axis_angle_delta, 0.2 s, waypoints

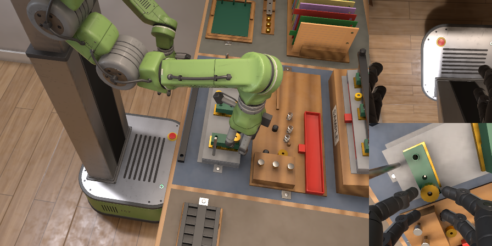R 417 -242 894, 0 0 -100, 34 94 0, 32, tips 18 -24 147, 18 24 147, -18 23 146, -18 -23 146. L 126 179 602, 0 0 -100, 0 -100 0, 126, tips 18 74 147, 18 -74 147, -18 -74 147, -18 74 147. Base. Camera 357 -750 1692, -10 55 -83, 99 17 -1

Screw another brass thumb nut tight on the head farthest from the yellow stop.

right position: 0.1 0.8 0.0; rotation: 0.00 0.00 1.00 27.5; gripper: 3.1; thumb: 0.0 -0.1 -0.1; index: 0.0 0.0 0.0; middle: 0.0 0.1 0.0; ring: 0.0 0.0 0.0
left position: 0.0 0.0 0.0
base: 0.0 0.0 0.0
